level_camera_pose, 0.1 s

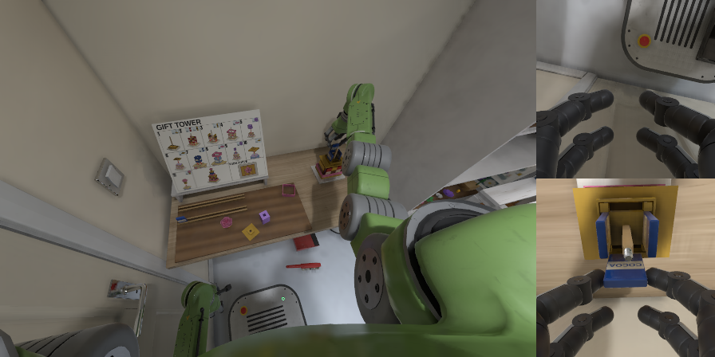R 316 584 654, -5 99 15, -97 -1 -24, 31, tips 18 -23 147, 18 24 147, -18 18 146, -18 -19 146. L -226 931 38, 0 100 0, 43 0 -90, 21, tips 18 18 146, 18 -18 147, -18 -18 147, -18 18 147. Base. Head -14 53. Camera 1621, 0 80 60, 100 0 0
R579646413495599515403499476031t500500500i500500500m500500500r500500500 L444733259500600500543500410021t500500500i500500500m500500500r500500500 B500500500 E500500

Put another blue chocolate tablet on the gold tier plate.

R579648413495599515403499476015t500504499i500494499m500499500r500502500 L443733260500600500543500410021
